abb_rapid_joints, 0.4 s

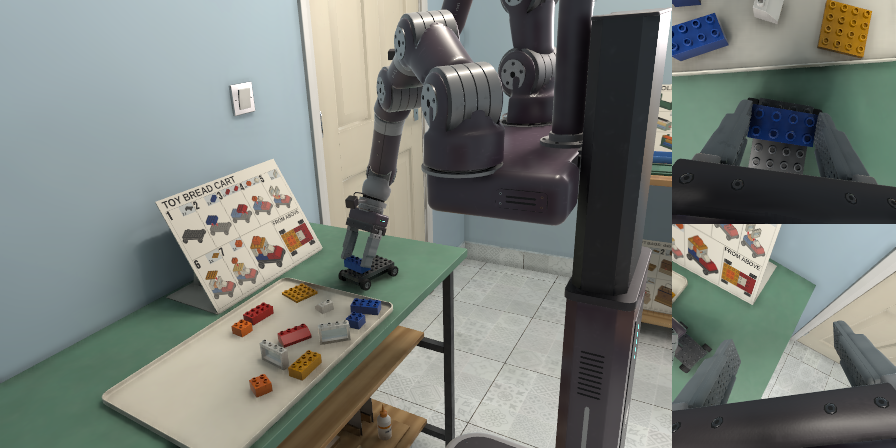R joints 23 3 23 129 116 26 5, 447 -259 383, 67 14 -73, 53 -78 34, 94. L joints -42 57 55 38 -34 49 -36, 411 0 70, 12 45 -88, 97 -25 0, 62. Torso joints 816. Base. Camera -261 983 611, 56 -75 -35, -82 -57 -9
T_ROB_R: MoveAbsJ [22.8,2.8,22.9,128.5,116.1,25.6,5.3], vmax, fine, tool0;
T_ROB_R: g_MoveTo 94.0;
T_ROB_L: MoveAbsJ [-41.6,56.8,55.0,38.1,-33.6,48.8,-36.4], vmax, fine, tool0;
T_ROB_L: g_MoveTo 62.3;
Set_torso [815.6];
Set_base [0.0,0.0,0.0];

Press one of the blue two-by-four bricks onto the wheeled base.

T_ROB_L: MoveAbsJ [-41.3,56.9,55.0,38.1,-33.8,48.6,-36.5], vmax, fine, tool0;
T_ROB_L: g_MoveTo 52.3;
Set_base [0.2,0.0,0.0];
